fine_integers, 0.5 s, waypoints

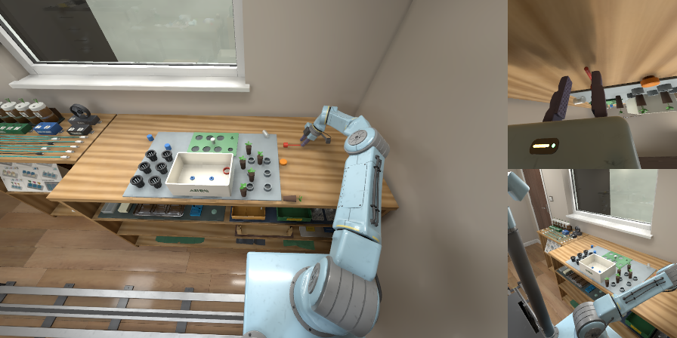R 741 -58 31, -1 41 -91, -100 0 1, 32. Base. Camera 16 187 698, 63 2 -78, 3 -100 0
74070,-5822,3114,-19917,19844,4384,3199,0,0,0

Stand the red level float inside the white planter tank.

74279,-5454,1606,-19915,19838,4373,3199,0,0,0
